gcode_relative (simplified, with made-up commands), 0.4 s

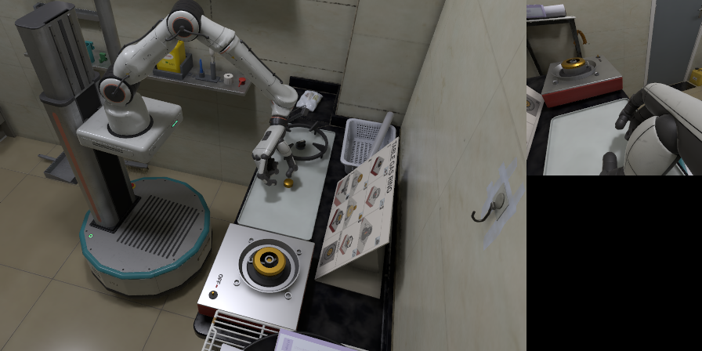R 689 -52 67, 51 -34 -79, -53 -85 3, 27, tips 23 32 156, 24 99 156, 8 62 105, -14 57 94, -30 55 84. Camera 913 -974 1060, -21 67 -71, 94 33 3

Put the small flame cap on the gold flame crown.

G91 G1 X-10.2 Y55.3 Z-17.1 A0.0 B1.1 C0.9 S27.8
